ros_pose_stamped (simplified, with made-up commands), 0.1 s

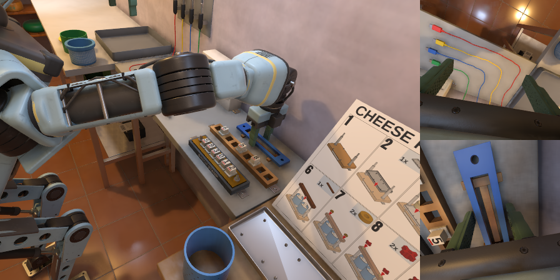R 634 -473 20, 0 1 -100, 98 -20 0, 49. L 498 32 289, 0 0 -100, 0 100 0, 110. Base. Camera 71 -757 506, 58 50 -64, 71 -70 10
right_pose: {position: {x: 0.6341, y: -0.4732, z: 0.0195}, orientation: {x: -0.774, y: -0.633, z: -0.004, w: 0.004}}
right_gripper: {position: 0.0495}
left_pose: {position: {x: 0.4978, y: 0.0324, z: 0.2885}, orientation: {x: 0.001, y: -1.000, z: 0.000, w: 0.000}}
left_gripper: {position: 0.1100}
base: {forward: 0.0000, left: 0.0000, turn_left: 0.000}

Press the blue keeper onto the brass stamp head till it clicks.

right_pose: {position: {x: 0.6341, y: -0.4731, z: 0.0197}, orientation: {x: -0.774, y: -0.633, z: -0.004, w: 0.004}}
right_gripper: {position: 0.0095}
base: {forward: 0.0001, left: 0.0000, turn_left: 0.000}
